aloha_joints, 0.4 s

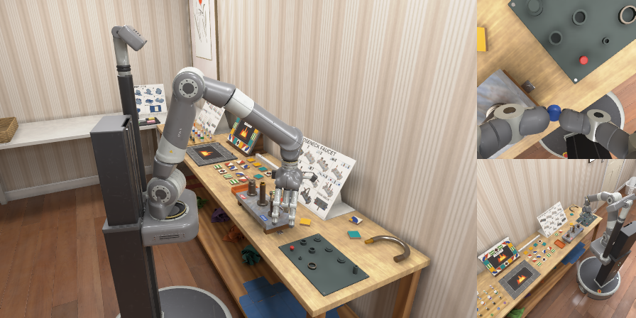R joints 17 11 11 115 -20 63 94, 510 -62 162, 0 -1 -100, -45 -90 0, 8, tips 0 -19 158, 30 100 174, 0 13 160, -30 100 174. Torso joints 622. Base. Camera 159 -1099 822, 14 91 -39, 99 -16 -1
[0.304, 0.195, 0.188, 2.012, -0.346, 1.094, 1.647, 0.05, 0.000, -0.019, 0.158, 0.030, 0.100, 0.174, 0.000, 0.013, 0.160, -0.030, 0.100, 0.174, 0.622, 0.000, 0.000, 0.000]

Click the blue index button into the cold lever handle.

[0.168, 0.153, 0.249, 2.063, -0.339, 1.092, 1.851, 0.00, 0.000, -0.016, 0.156, 0.030, 0.100, 0.174, 0.000, 0.008, 0.158, -0.030, 0.100, 0.174, 0.622, 0.000, 0.000, 0.000]
